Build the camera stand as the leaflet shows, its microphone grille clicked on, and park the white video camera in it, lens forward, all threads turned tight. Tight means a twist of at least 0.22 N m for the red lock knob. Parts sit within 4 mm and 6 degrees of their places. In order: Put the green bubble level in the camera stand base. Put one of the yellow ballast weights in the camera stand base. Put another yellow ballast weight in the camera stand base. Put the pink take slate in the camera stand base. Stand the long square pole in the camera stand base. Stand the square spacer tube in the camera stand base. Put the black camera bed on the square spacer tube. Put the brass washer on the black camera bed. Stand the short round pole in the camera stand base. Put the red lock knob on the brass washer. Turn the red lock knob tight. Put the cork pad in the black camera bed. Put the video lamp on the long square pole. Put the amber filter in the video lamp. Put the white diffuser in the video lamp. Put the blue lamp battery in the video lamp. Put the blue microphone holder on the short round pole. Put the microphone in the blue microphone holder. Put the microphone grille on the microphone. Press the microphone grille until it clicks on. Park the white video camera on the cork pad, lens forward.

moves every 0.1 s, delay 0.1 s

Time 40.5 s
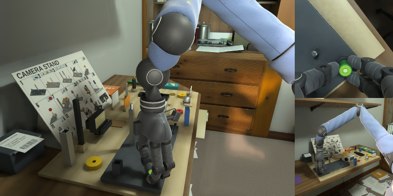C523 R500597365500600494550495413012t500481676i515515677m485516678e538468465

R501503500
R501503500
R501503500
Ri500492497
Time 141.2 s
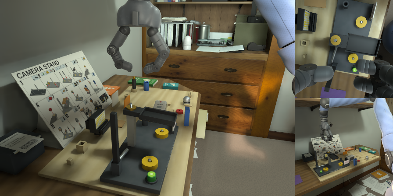C523 R491536394498600502600503491032t500472659i515527660m485527660e575440470

R505499488499471500500e490508504
R503502489499471500500e495503500
R504503489500471500500e496501497
R503504489500471500500e487510504
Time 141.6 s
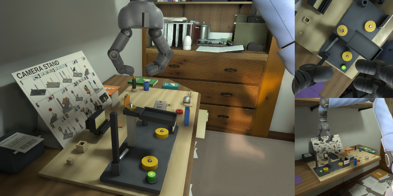C523 R492537390498600500594502534032t500472659i515527660m485527660e573441470

R502506490499472500500e486512505
R500508492499472500500e491506501
R500508492500471500500e493503499
R500510492500471500500e484512504
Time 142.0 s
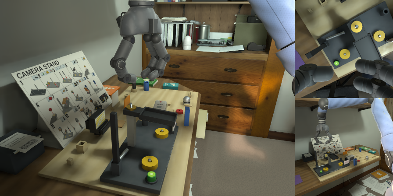C523 R492541385498600499571502571032t500472659i515527660m485527660e570443470

R499512494500471500500e483514505
R497513496499471500500
R497512495499471500500e487510502
R497513496500472500500e482515504
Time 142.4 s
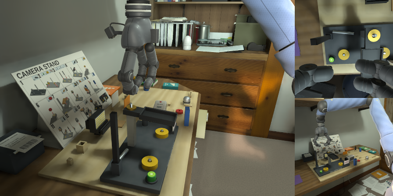C523 R491547383499600498533502594032t500472659i515527660m485527660e565446470

R495516498500471500500e485512501
R494517499500471500500e490506497
R495514498500474501500e489509499
R497508499499484501500e490510503
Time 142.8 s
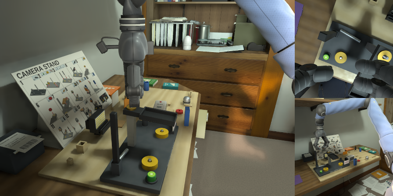C523 R488554382501600498490502599032t500472659i515527660m485527660e560450469

Re494506503
hold
R502498499500500500500
hold
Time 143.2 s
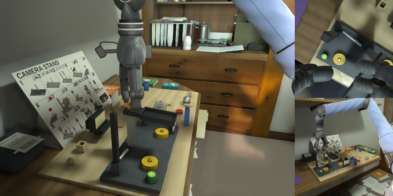C523 R487556382501600497480503598032t500472659i515527660m485527660e558452470

hold
R497507500500488500500
R493517501500476500500e485512499
R490522501500471500500e479520502
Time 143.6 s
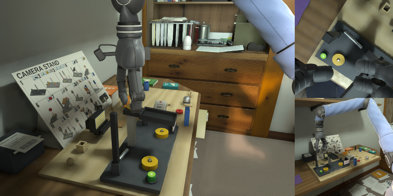C523 R486558382501600498468503595032t500472659i515527660m485527660e557452469

R488524503500471500500e482516499
R487527503500471500500e486510494
R487529503500472501500e486508492
R486528504500477501500e486509493
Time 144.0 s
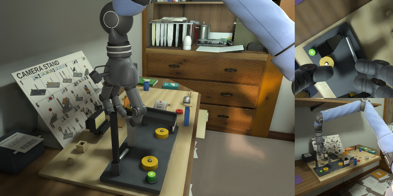C523 R480570383503600498430503572032t500472659i515527660m485527660e550457468

R488523505500484500500
R494513504500492500500
R499502500
hold
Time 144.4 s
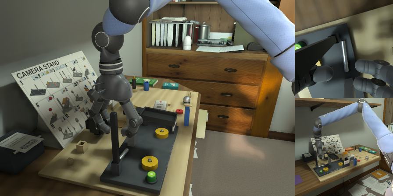C523 R476579385504600499417504556032t500472659i515527660m485527660e546460465

hold
hold
hold
R501509500t500501499i500499499m500499499
R502520500500500501500t500505497i500495498m500496498
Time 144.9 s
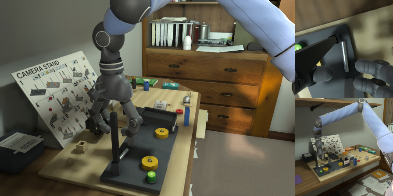C523 R476579384503600499417503556032t500472659i515527660m485527660e546460465

R502524500t500502499i500498499m500499499
R502523500t500506498i500495499m500495499
R502523500t500500501i500500501m500499501
R501523500t500501500i500498500m500498500
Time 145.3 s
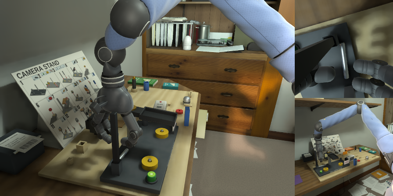C523 R476589385503600499417503556025t500476657i515523659m485524659e542464465

R501521500t500497502i500501501m500501501e488516504
R501517500t500499501
R502513500t500499501
R502509500
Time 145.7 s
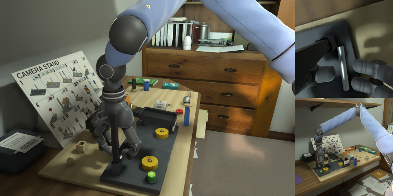C523 R476599385503600499417503556025t500475658i515523660m485523659e538469465

R502506500
R501504499
hold
R501499500
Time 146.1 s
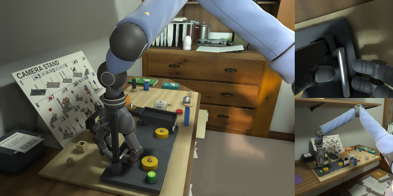C523 R476603385503600499417503556025t500475658i515523660m485523660e537470465

hold
hold
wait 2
R501498499
hold
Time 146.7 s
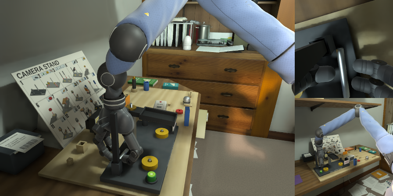C523 R476603385503600499417503556025t500475658i515523660m485523660e537471466

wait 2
R502499500t500505500i500495500m500496500
R502501500500500501500
Rt500505500m500496500
Rt500503500i500495500m500496500
